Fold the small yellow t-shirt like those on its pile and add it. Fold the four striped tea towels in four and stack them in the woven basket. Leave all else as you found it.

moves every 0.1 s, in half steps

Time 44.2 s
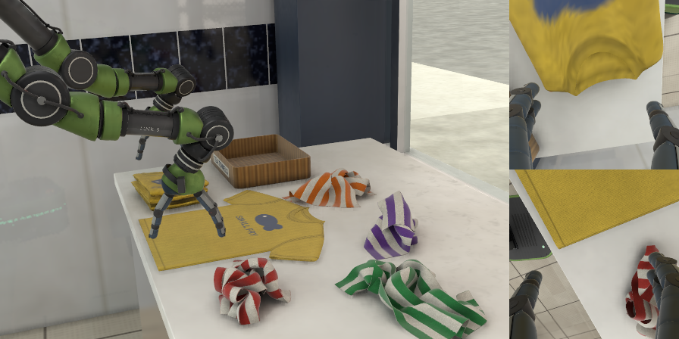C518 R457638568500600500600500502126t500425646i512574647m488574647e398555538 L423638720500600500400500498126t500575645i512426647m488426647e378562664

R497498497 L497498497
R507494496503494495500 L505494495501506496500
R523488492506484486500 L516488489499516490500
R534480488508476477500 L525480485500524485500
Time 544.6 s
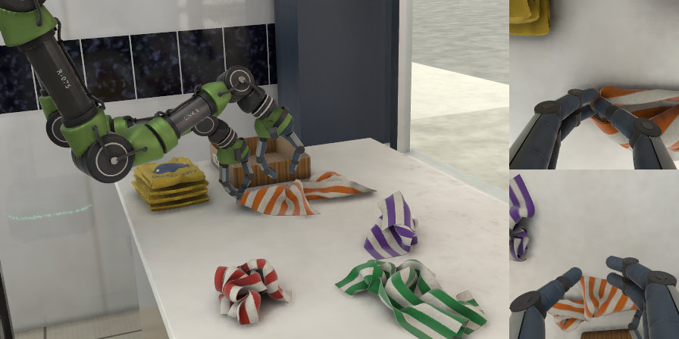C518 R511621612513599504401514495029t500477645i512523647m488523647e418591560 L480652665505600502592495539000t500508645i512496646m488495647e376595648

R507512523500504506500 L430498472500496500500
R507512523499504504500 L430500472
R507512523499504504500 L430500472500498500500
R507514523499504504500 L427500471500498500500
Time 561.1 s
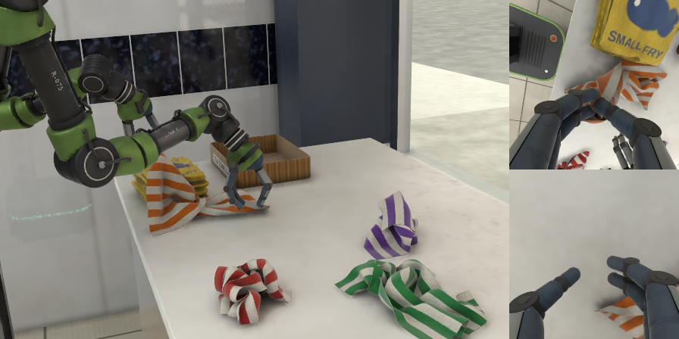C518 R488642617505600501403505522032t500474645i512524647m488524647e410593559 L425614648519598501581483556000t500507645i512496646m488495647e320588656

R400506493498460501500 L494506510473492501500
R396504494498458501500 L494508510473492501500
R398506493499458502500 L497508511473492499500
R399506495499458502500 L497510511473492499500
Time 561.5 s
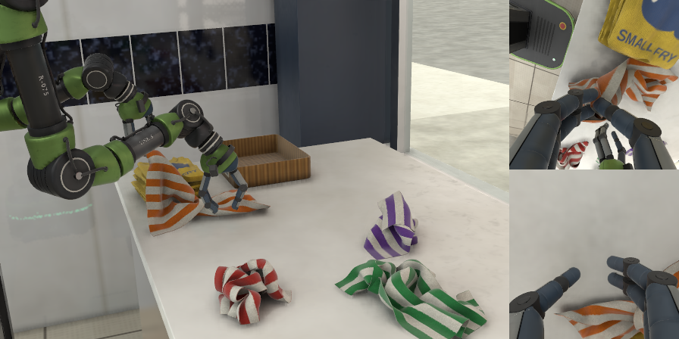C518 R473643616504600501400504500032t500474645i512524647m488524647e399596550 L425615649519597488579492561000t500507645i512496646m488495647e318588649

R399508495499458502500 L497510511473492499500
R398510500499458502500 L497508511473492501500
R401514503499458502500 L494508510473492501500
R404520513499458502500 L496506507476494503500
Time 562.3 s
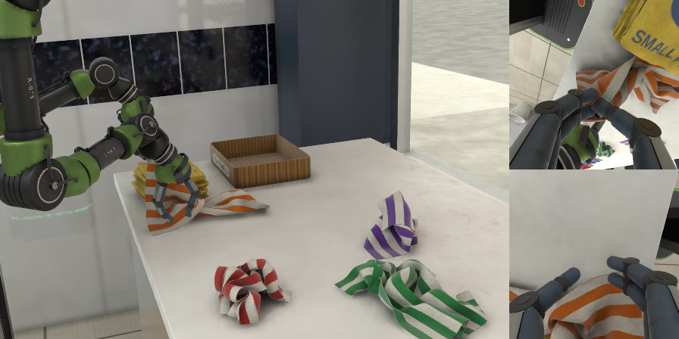C518 R443649621502600500410502455032t500474645i512524647m488524647e389597536 L424618652519592465575510566000t500507645i512496646m488495647e321588636

R415530530499460504500 L497504505482496501500
R438522522499470504500 L497502503486498502500
hold
R485506504501492502500 L500500500
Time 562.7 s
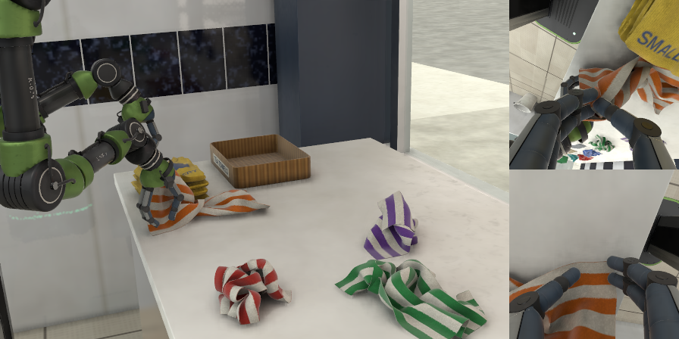C518 R434653624501600500418500442032t500474645i512524647m488524647e389596534 L424618652519589459574515566000t500507645i512496646m488495647e323589632

hold
hold
hold
hold
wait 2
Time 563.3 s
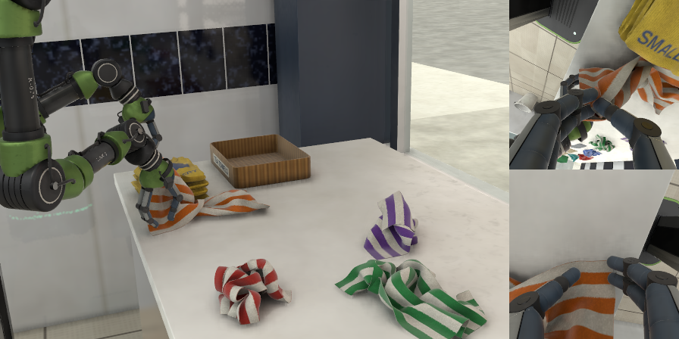C518 R434653625501600500419500441032t500474645i512524647m488524647e389596533 L424618652518589459574515566000t500507645i512496646m488495647e324589633

L500500500
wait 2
R498502499
R498506501500502500500
R497508503500504500500
R497510505
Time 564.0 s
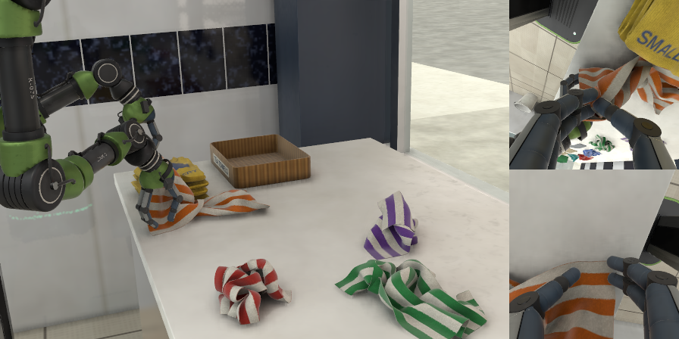C518 R434654625501600500419500442032t500474645i512524647m488524647e389596534 L424618652518589459574515566000t500507645i512496646m488495647e324589633

R495510505500504500500
R495512505500504500500
R495512505
R497512505502504499500
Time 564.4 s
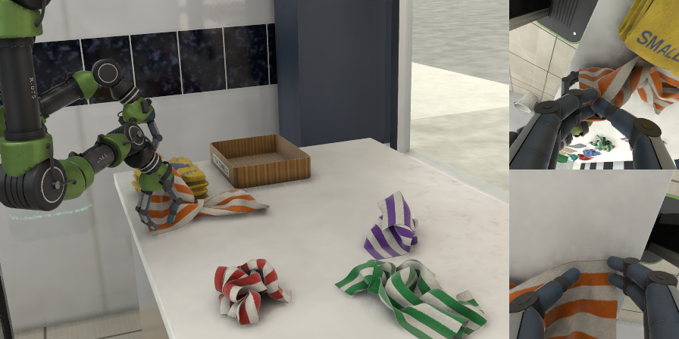C518 R433656626500600500417500444032t500474645i512524647m488524647e390597535 L424618652518589459574515566000t500507645i512496646m488495647e324589633

R497512505502504499500
R497512503500504500500
R495512504500504500500
R495512505500504500500
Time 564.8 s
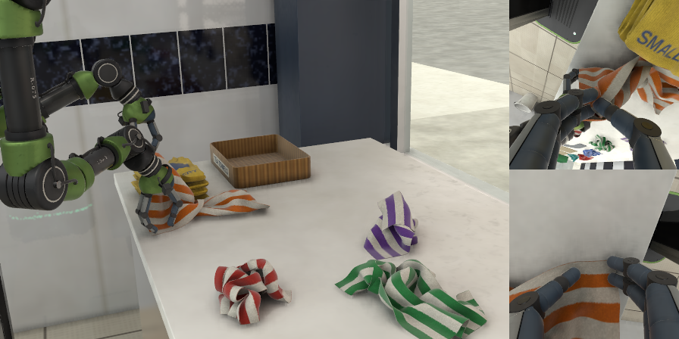C518 R433658626501600500416501445032t500474645i512524647m488524647e390597535 L424618652518589459574515566000t500507645i512496646m488495647e324589633

R495512505500504500500
R495512505500504500500
R497512505500504500500
R497512503500504500500
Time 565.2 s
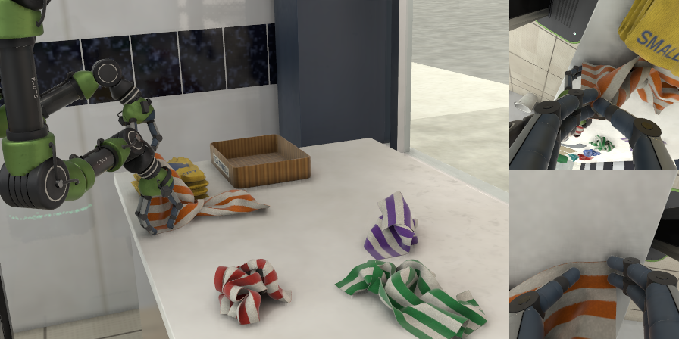C518 R432659628500600500415501447032t500474645i512524647m488524647e390597536 L424618652518589459574515566000t500507645i512496646m488495647e324589633

R499500498500500500500i500501500m500501500
R501498496500500500500
R501498496
Ri500502500m500502500
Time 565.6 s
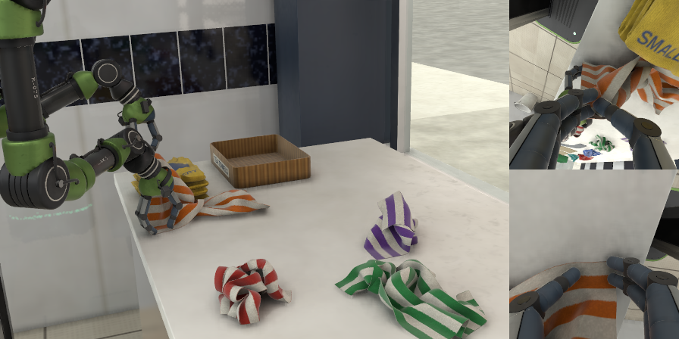C518 R432659628500600500415500448032t500474645i512524646m488524646e390597536 L424618652518589459574515566000t500507645i512496646m488495647e324589633

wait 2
Rm500501501
R499502498500502500500i500500501
R499504498i500499500m500499500
R499506498
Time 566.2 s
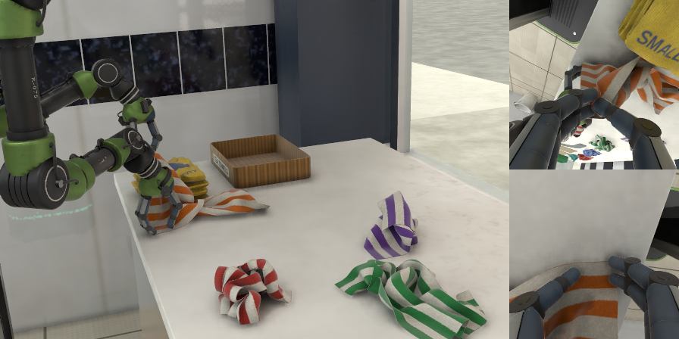C518 R432659627500600500414500448033t500474645i512525647m488525647e390597536 L424618652518589459574515566000t500507645i512496646m488495647e324589633

R499506498499502498500
hold
hold
Ri500501501m500501501
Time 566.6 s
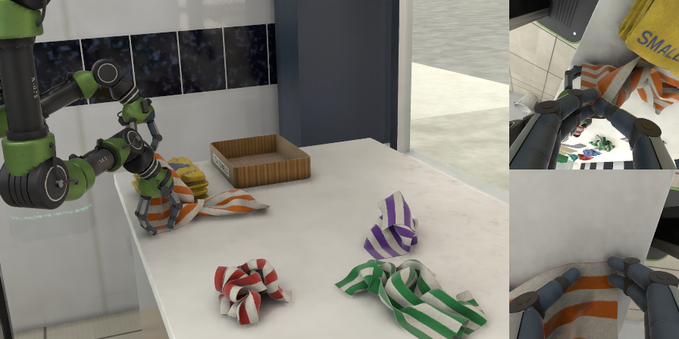C518 R432659627501600500414501449033t500474645i512524646m488524646e391597537 L424618652518589459574515566000t500507645i512496646m488495647e324589633

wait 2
R499506498500500500500t500505500i500496500m500496500
R499504498499500502500
Ri500495500
Rt500505500i500496500m500496500
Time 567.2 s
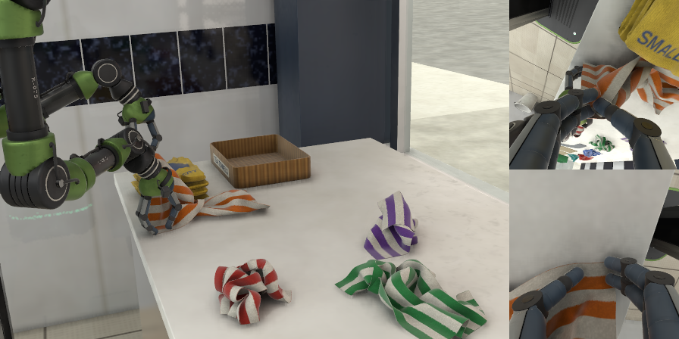C518 R432659627500600499414499449024t500479645i512520646m488520646e391597537 L424618652518589459574515566000t500507645i512496646m488495647e324589633

R500504500t500505500i500496500
R500506500i500496500m500497500
Rt500505500i500496501m500497501
Rt500505500i500496501m500497501
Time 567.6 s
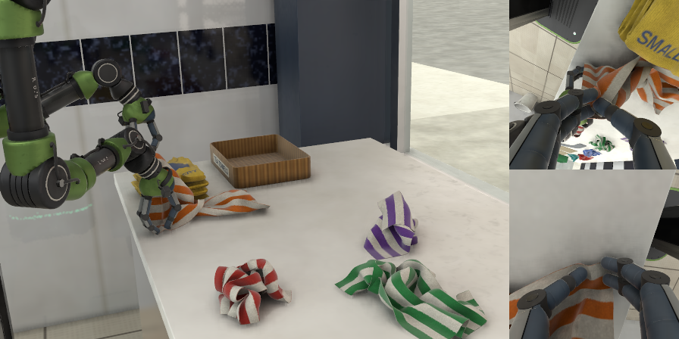C518 R432659628500600499414500449016t500484645i512516646m488517646e391597537 L424618652518589459574515566000t500507645i512496646m488495647e324589633

Ri500496500m500497500
R499506498t500505500i500495500m500496500
Rt500505500i500495500m500496500
R499504498t500505500i500498500m500496500
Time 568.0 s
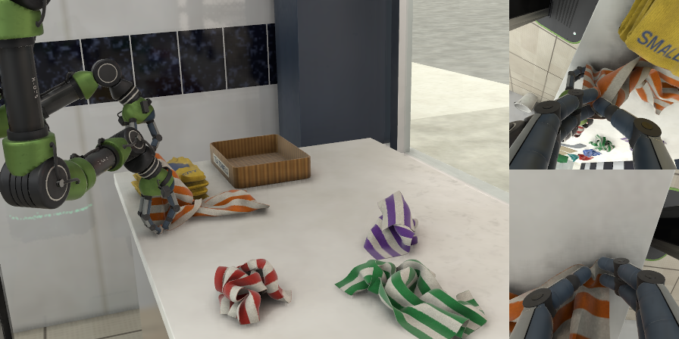C518 R432659628500600499414499449007t500489646i512512647m488513646e391597537 L424618652518589459574515566000t500507645i512496646m488495647e324589633

Rt500505500i500501500m500496500
R499506498t500505500m500496501
Rt500505500i500502500m500496501
Rt500505500m500496500
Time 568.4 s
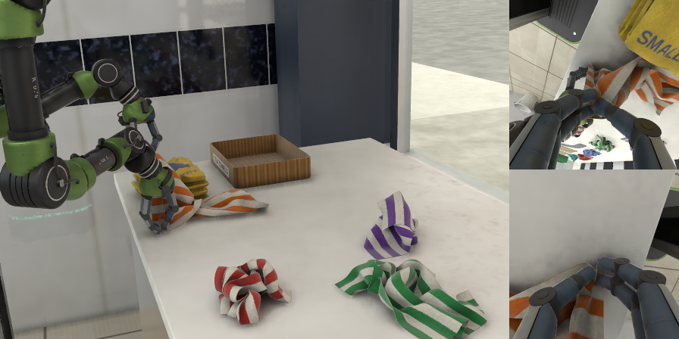C518 R432659628500600499414500449001t500493646i512514646m488508647e391597537 L424618652518589459574515566000t500507645i512496646m488495647e324589633

Rt500506500m500495500
Rt500502499
Rt500506497i500497499m500496498
Rt500515492i500489496m500488495
Rt500523486i500483493m500482491
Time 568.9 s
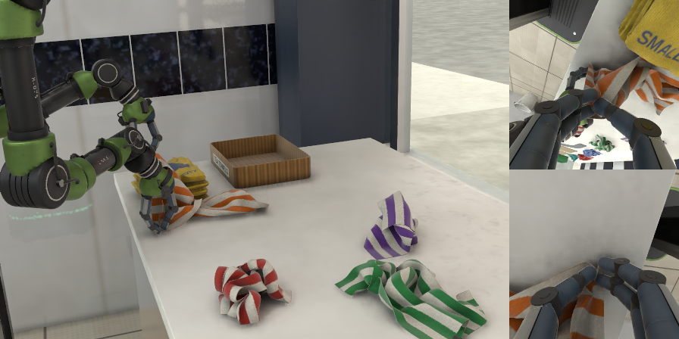C518 R432659628500600500414500449000t500494646i512512646m488508647e391597537 L424618652518589459574515566000t500507645i512496646m488495647e324589633

Rt500525484i500481492m500480490
Rt500525485
R499496496500502500500
R500488492501506498500i500483493
R503480487501508498500
R503474482503510495500
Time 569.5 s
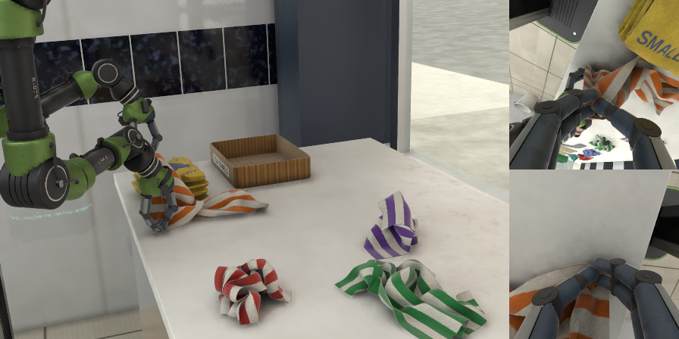C518 R433658627500600500413500451000t500497645i512504643m488508646e390597536 L424618652518589459574515566000t500507645i512496646m488495647e324589633

R504472478503510495500i500491495
R506472476503510495500i500492496
R507472475501510496500
R507472473501510498500
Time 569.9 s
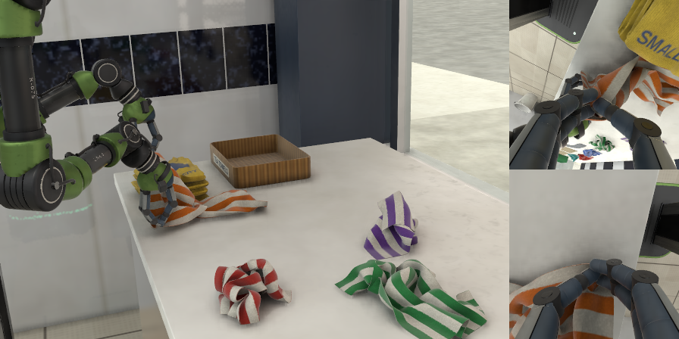C518 R433654623503600501410503456000t500499644i512504643m488509647e389596533 L424618652518589459574515566000t500507645i512496646m488495647e324589633

R507474473501510498500
R507472475501508498500
R506478477501508496500
R504486484499504498500
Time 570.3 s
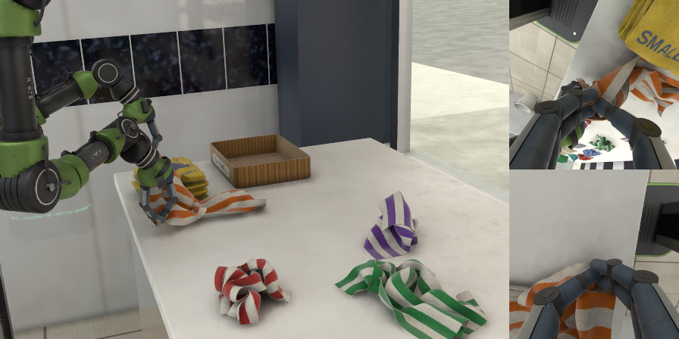C518 R435650620504600502408505460000t500499644i512504643m488509647e388596530 L424618652518589459574515566000t500507645i512496646m488495647e324589633

hold
hold
hold
hold
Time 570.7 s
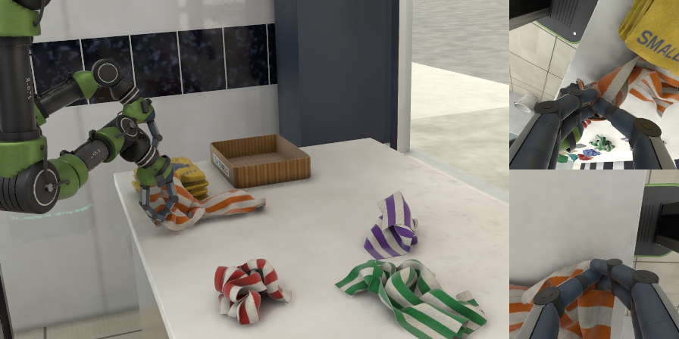C518 R435649619505600501408505461000t500499644i512504643m488509647e388596529 L424618652518589459574515566000t500507645i512496646m488495647e324589633

hold
hold
hold
hold
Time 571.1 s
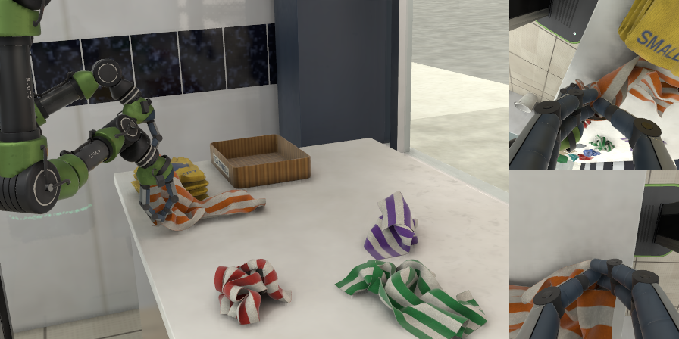C518 R435649619505600501408505461000t500500643i512504643m488509647e388596530 L424618652518589459574515566000t500507645i512496646m488495647e324589633

hold
hold
hold
hold
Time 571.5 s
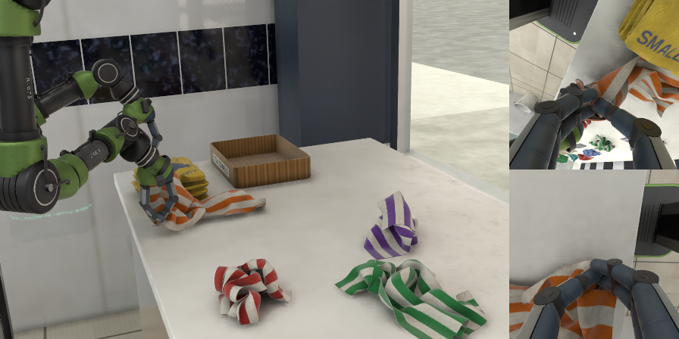C518 R435649619505600501408505461000t500500643i512504643m488509647e388596530 L424618652518589459574515566000t500507645i512496646m488495647e324589633

hold
Rt500519488
hold
hold
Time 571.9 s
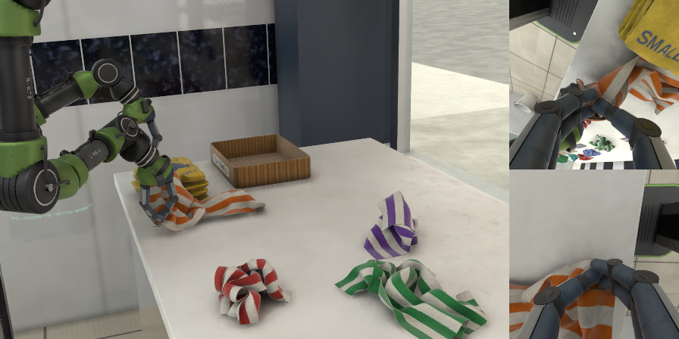C518 R435649619505600501408505461000t500500643i512504643m488509647e388596530 L424618652518589459574515566000t500507645i512496646m488495647e324589633

hold
hold
hold
hold
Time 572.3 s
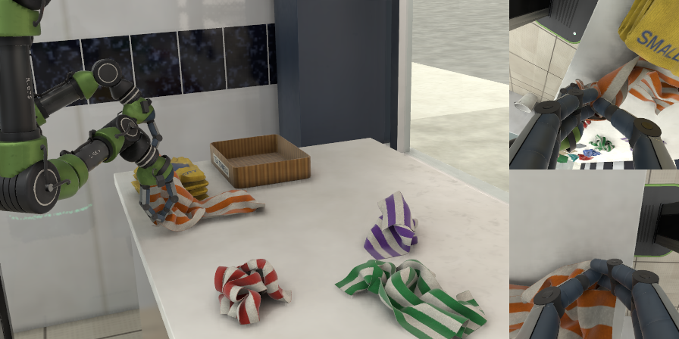C518 R435649619505600501408505461000t500500643i512504643m488509647e388596530 L424618652518589459574515566000t500507645i512496646m488495647e324589633

hold
hold
hold
hold
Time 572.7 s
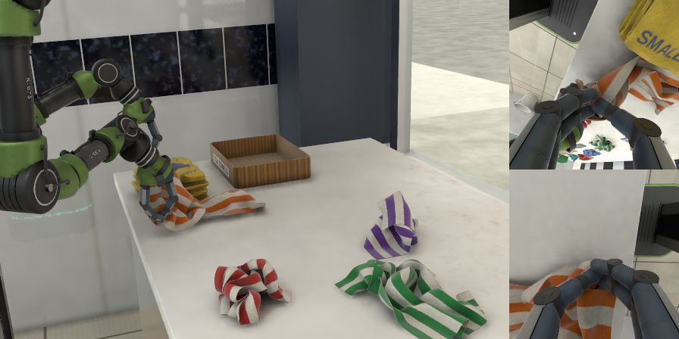C518 R435649619505600501408505461000t500500643i512504643m488509647e388596530 L424618652518589459574515566000t500507645i512496646m488495647e324589633

hold
hold
hold
hold
hold
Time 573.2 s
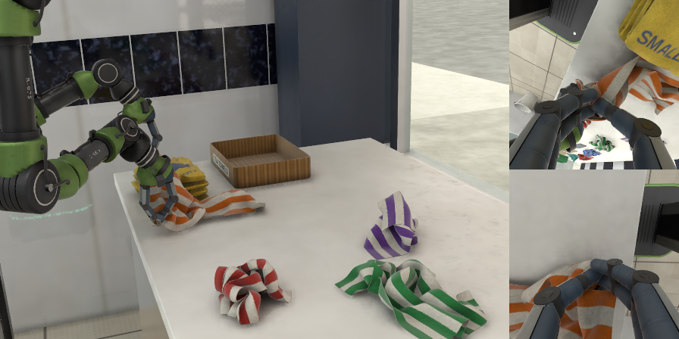C518 R435649619505600501408505461000t500500643i512504643m488509647e388596530 L424618652518589459574515566000t500507645i512496646m488495647e324589633

hold
hold
hold
hold
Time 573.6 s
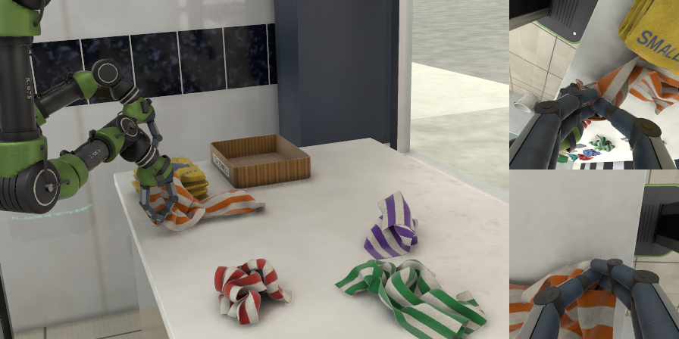C518 R435649619505600501408505461000t500500643i512504643m488509647e388596530 L424618652518589459574515566000t500507645i512496646m488495647e324589633

hold
hold
hold
R507482490501504498500 L506496498504502499500
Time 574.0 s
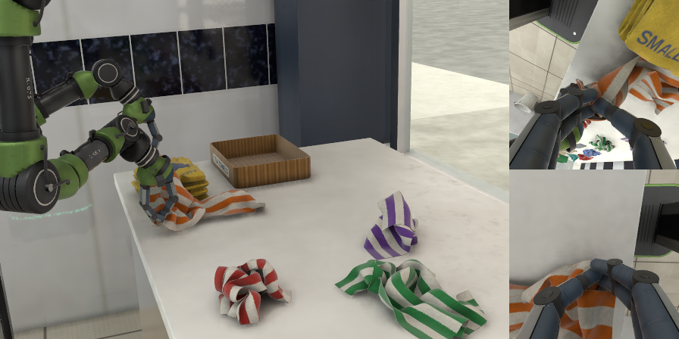C518 R435649619505600501408505461000t500500643i512504643m488509647e388596530 L424618652518589459574515566000t500507645i512496646m488495647e324589633

R517466479501506498500 L512492497510502497500
R527454470503508495500 L519490495514504498500
R530450467503508495500 L521488494516504498500
R529448465503508495500 L521488494516504498500
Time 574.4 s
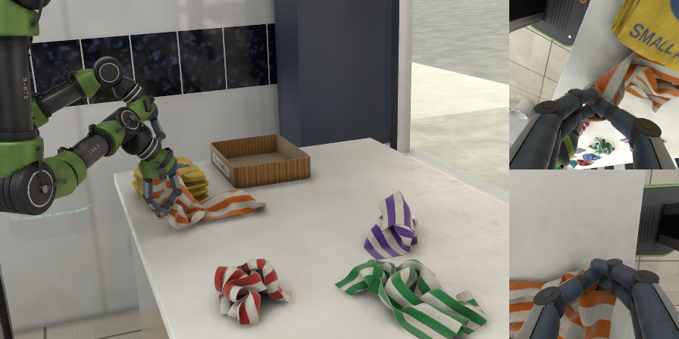C518 R439642614507600503407507465000t500500643i512504643m488509647e387596528 L427617652519592465575510565000t500507645i512496646m488495647e324590636

R531446464503508495500 L521488494515504496500
R531446464501508496500 L521488494513506496500
R532448466500508494500 L521490494513506496500
R530448467500508494500 L521490494514506498500
